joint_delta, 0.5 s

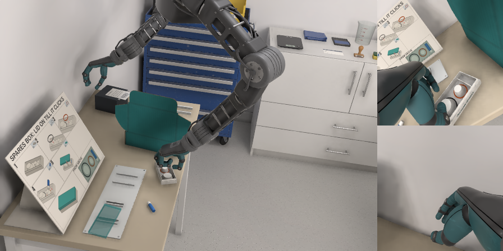R joints -23 38 -45 121 -44 -56 103, 315 -143 189, 30 23 -93, 91 -37 20, 26, tips 15 27 125, 21 67 125, 4 67 125, -13 68 121. L joints -54 43 -30 100 -94 -23 116, 59 262 45, 7 0 -100, -94 34 -7, 14, tips 17 -27 107, 17 -67 108, 7 -43 74, -10 -40 66. Torso joints 680. Base. Camera 333 1517 1017, -22 -83 -52, -97 21 9

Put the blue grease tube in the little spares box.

R500500500500500500500501t500500500i500500500m500500500r500500500 L495495553475555442617499t500500500i500500500m500500500r500500500 B500500500
